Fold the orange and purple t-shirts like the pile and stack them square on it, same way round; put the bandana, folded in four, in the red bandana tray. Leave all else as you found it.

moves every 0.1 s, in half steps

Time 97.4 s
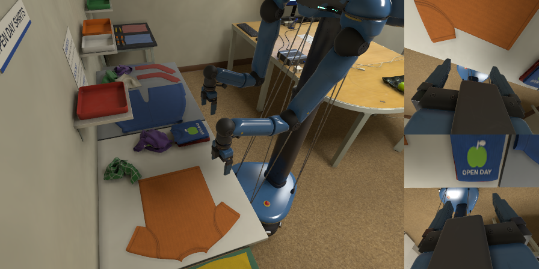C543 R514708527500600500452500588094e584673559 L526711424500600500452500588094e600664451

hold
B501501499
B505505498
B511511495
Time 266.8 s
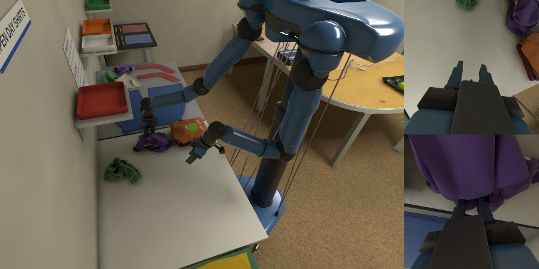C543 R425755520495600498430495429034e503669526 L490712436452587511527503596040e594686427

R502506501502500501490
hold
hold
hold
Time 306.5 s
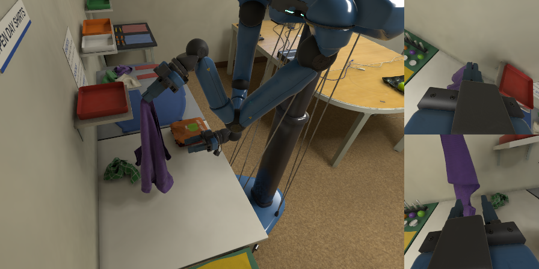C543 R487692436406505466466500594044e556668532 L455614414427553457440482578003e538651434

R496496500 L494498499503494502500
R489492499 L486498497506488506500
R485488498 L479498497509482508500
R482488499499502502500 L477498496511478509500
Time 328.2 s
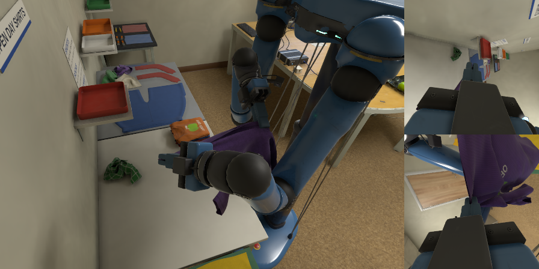C543 R544609373517543412479589540004e547659449 L478609344429545554505427568003e556646345

R501550498e504546509 L499552497e504546505
R500548500e503546506 L500548500e503546504
R499542502e501544503 L501542503e500542500
R501538503e498540499 L501538503e500540500
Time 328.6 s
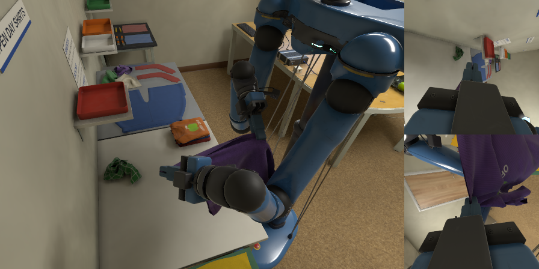C543 R544620372517543412480589540004e548669450 L478619343429545554505427568003e556656345

R502538501e501540498 L499538502e500540500
R502540501e500540500 L500540500e500540500
R500538500e498540499 L500540500e500540500
R500538500e500540500 L500540500e500540500
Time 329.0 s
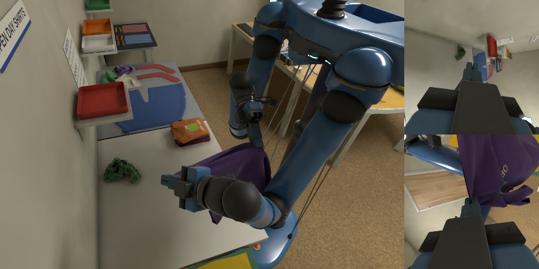C543 R544629373517543412480589540004e548678450 L478628343429545554505427568003e556665345

R502538501e500540500 L500538500e500540500
R502536501e499538497 L500536500e498538499
R502528501e494534490 L502528501e496534495
R500516500e493522487 L502516501e494522494
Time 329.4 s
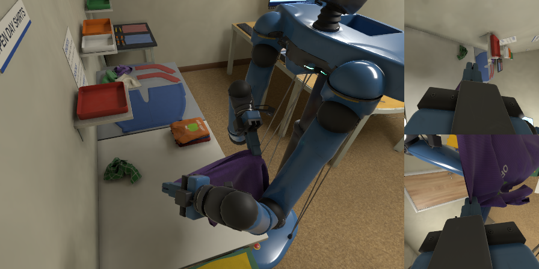C543 R544637373517543412480589540004e547686449 L478636343429545554505427568003e556673345

hold
hold
hold
hold
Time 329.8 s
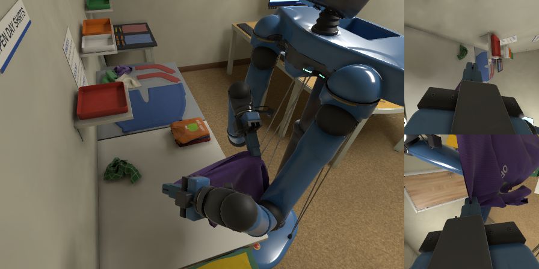C543 R544637372517543412480589540004e547687448 L478637343429545554505427568003e555674344

hold
hold
hold
hold
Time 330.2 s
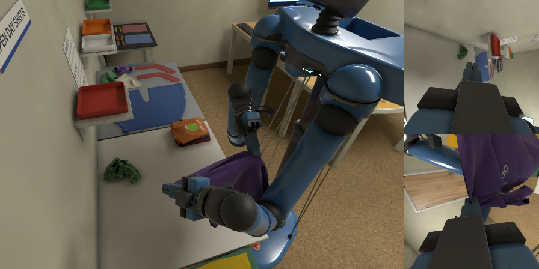C543 R544637372517543412480589540004e547687448 L478637343429545554505427568003e556674344

hold
hold
hold
hold
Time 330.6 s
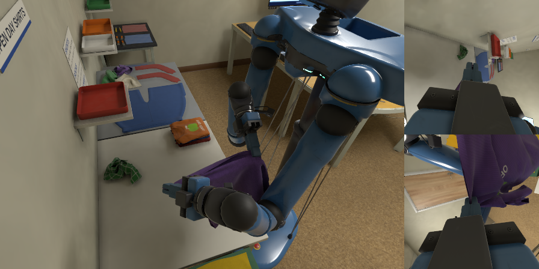C543 R544637373517543412480589540004e547687448 L478637343429545554505427568003e556674344

hold
hold
hold
hold
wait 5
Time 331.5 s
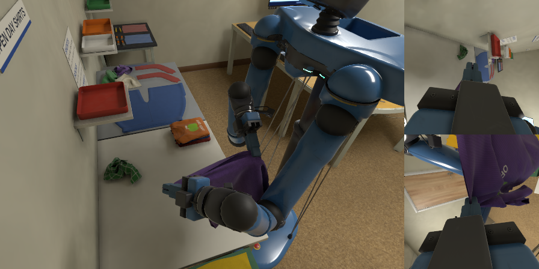C543 R544637372517543412480589540004e547687448 L478637343429545554505427568003e556674344

R490500501499504506500 L487500502
R477500501498508512500 L474500506497498498500
R467498502497512517500 L463498509495498497500
R460498502497514521500 L457500510494498499500
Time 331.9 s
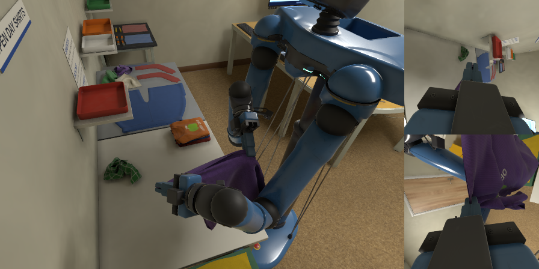C543 R539637373507543410473588540004e547687449 L472637344429547552503428570003e552672345

R457500503498514524500 L453500510494498499500
R460500502496514523500 L455500511494496499500
R471498507497510517500 L464498512
R484498512500506509500 L474498510
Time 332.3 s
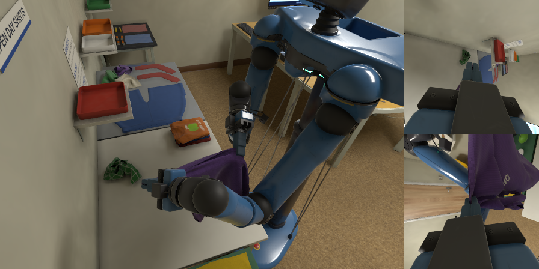C543 R531637374493542410464584542004e547688450 L463637347428550549501431572003e547669348

R491498511 L481500510
R498500508499500502500 L486500508
R501500507 L490498506
R501498510 L492498507
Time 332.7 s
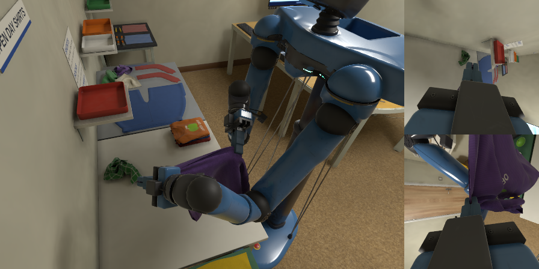C543 R530637376492542409464583542004e547689451 L460637349428549549501431572003e545668349

R503498511 L492500507
R505500512 L494500506
R508500511 L495498504
R508498507
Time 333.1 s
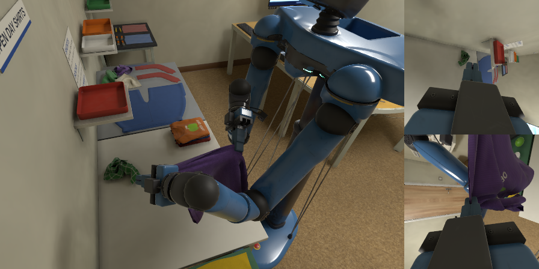C543 R531637378492542409464583542004e547689452 L459637350429550549501431572003e545668350

R505498503
hold
R503500502
hold
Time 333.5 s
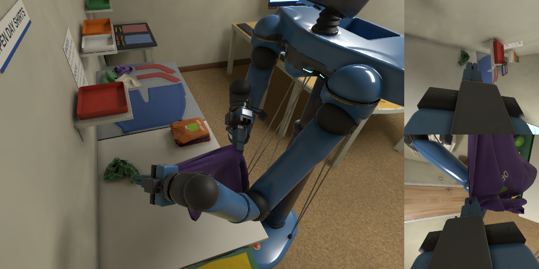C543 R531637378492542409464583542004e547689452 L459637350429550549501430572003e545668350

hold
hold
hold
hold
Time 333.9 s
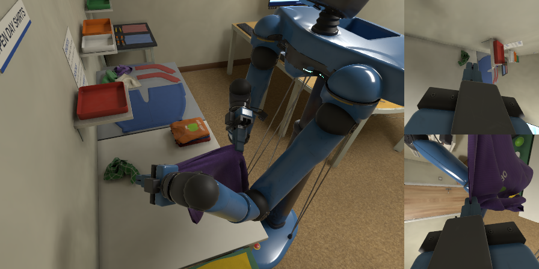C543 R531637378492542409464583542004e547689452 L459637350429550549501430572003e545668350

hold
hold
hold
hold
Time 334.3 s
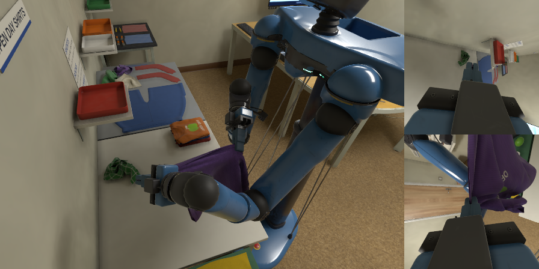C543 R531637378492542409464583542004e547689452 L459637350429550549501430572003e545668350

hold
hold
hold
hold
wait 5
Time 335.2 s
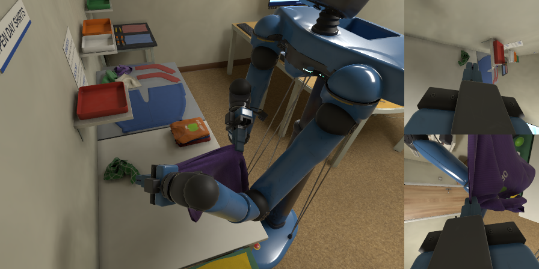C543 R531637378492542409464583542004e547689452 L459637350429550549501430572003e545668350

R502520505502498497500 L503520506497500498500
R500542512505494491500 L507544516494498494500
R498562520509492489500 L510564524492498491500
R497574526510492487500 L510576531491500488500
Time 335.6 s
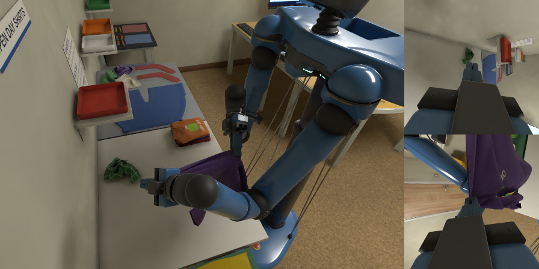C543 R530648381498546411467583544004e549692459 L461647353431556547497434575003e547672353

R497580526510492487500 L511582534491500488500
R494580527510492487500 L511580534488498489500
R496580528509494489500 L509580533488498489500
R495578529509494492500 L505578535488498489500
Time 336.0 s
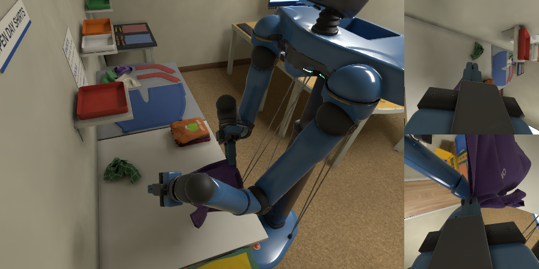C543 R530666387507552415472583548004e555698473 L463665361436565541491441580003e552681362

R494578531508494493500 L503578536488498489500
R493576533507496495500 L502578538487498490500
R495576534507498495500 L499576538485498489500
R496574536509498496500 L498574540485496489500
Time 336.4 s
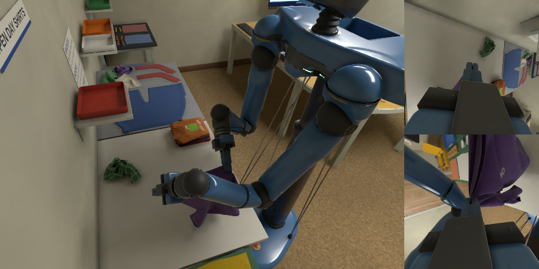C543 R528682394512556418474581552004e563700485 L463682369441574533485450585003e557686371

R495572538509498496500 L497574542485496489500
R494570540508498498500 L494572543485496489500
R494570540508498498500 L494570543484496491500
R494570543506498497500 L493570544483496490500
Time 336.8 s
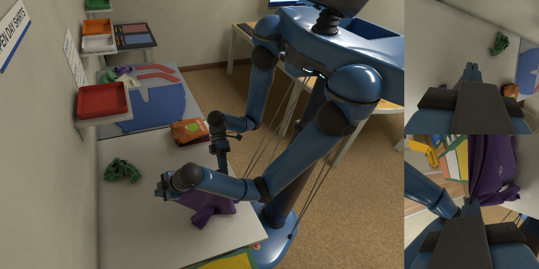C543 R527698403515561422475579556004e571700492 L462698379446581522479462590003e561690379

R494570543506498497500 L493570544483496490500
R493570542506498497500 L493570544484496491500
R493568542505498498500 L493568544486496492500
R492568543505498498500 L493568544483496493500
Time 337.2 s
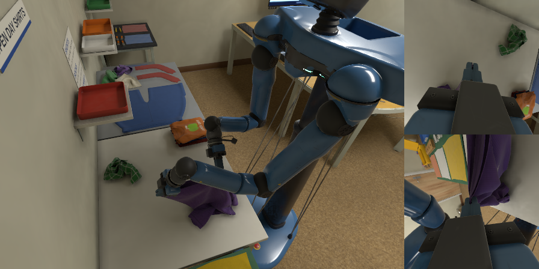C543 R525714412517563425476577559004e579700497 L460714389451587510475474593003e563691385

R492570543506498497500 L493570544483498493500
R490568542505498496500 L493568544485498494500
R490568542504498497500 L492566546485496494500
R489568544504498497500 L492566546483496493500
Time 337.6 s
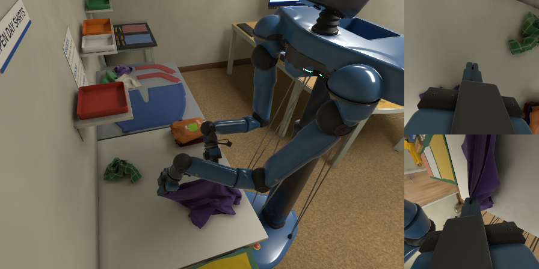C543 R523729422520565427477576561004e583699497 L458729399455590498471488595003e563691391

R489568544505500496500 L492568546483496493500
R489566544505500496500 L492566546485496494500
R488566546504498497500 L492564546485496494500
R488564546504498497500 L493564544485496494500
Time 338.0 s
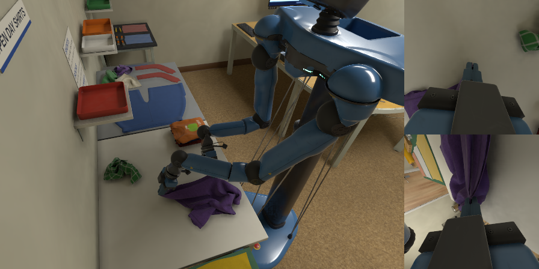C543 R521744432523566428479575562004e584699495 L457744409460591486468501595003e559689398

R490556538 L495554538487498495500
R491542529503498499500 L495540529490498497500
R496522516 L497520517
L500506504498500499500
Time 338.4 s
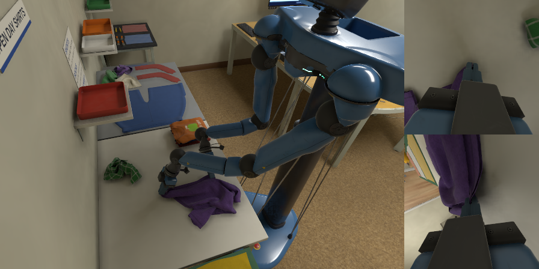C543 R519751437524566429479575563004e582700493 L456752414462590480467507594003e553685403

hold
hold
R500500500
hold
L498500499
